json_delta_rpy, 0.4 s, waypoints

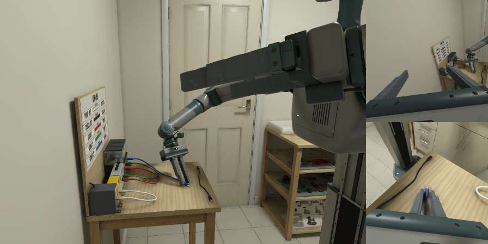R 474 -331 867, -29 51 -81, 87 49 0, 22. L 513 298 1349, 69 -68 -23, -72 -68 -16, 128. Base. Camera 613 656 1380, -13 -96 -23, -99 13 0

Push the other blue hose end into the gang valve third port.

{"right": {"position": {"x": -0.6, "y": 0.1, "z": -0.8}, "rotation": {"roll": -0.4, "pitch": -0.3, "yaw": 0.0}, "grip": 0.00}, "left": {"position": {"x": -0.2, "y": -0.1, "z": 0.0}, "rotation": {"roll": 0.0, "pitch": -0.1, "yaw": 0.0}}, "base": {"forward": -0.3, "left": 0.1, "turn_left": 0.0}}
